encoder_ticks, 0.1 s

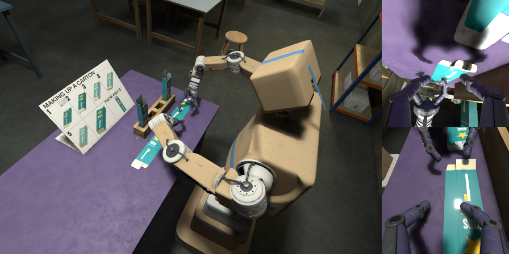R joints 80 37 -104 51 -58 45 114, 456 -265 20, -7 65 -76, 99 -1 -10, 56, tips 0 -37 146, 0 36 146. L joints 67 -12 -72 36 -49 1 -36, 472 -147 39, 10 -71 -70, 94 30 -18, 55, tips 0 36 146, 0 -36 147. Torso joints 485. Base. Camera 133 579 961, 20 -61 -77, -90 -43 10
2960,2465,863,2631,1389,2564,3348,56,0,-37,146,0,36,146,2813,1912,1232,2457,1487,2063,1640,55,0,36,146,0,-36,147,485,0,0,2048

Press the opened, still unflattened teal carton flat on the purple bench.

2956,2458,859,2620,1392,2566,3347,58,0,-37,146,0,36,147,2807,1893,1215,2408,1505,2087,1621,55,0,36,146,0,-36,147,485,0,0,2048
